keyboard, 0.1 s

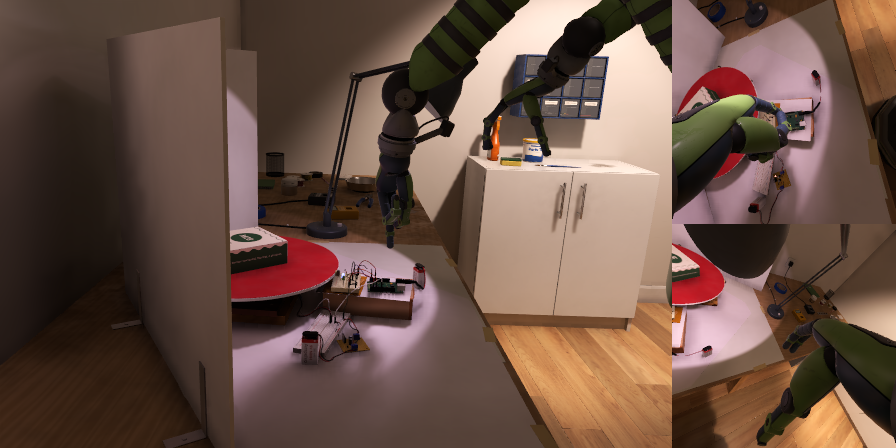R 396 148 1216, 0 100 0, -69 0 72, 118, tips 15 -28 141, 23 110 144, 6 110 144. L 125 281 955, 14 91 -38, 33 -41 -85, 0, tips 37 -93 108, 29 -121 143, 5 -29 69. Camera 454, 1 26 96, 100 -3 0

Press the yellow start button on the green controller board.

L> d2 f11
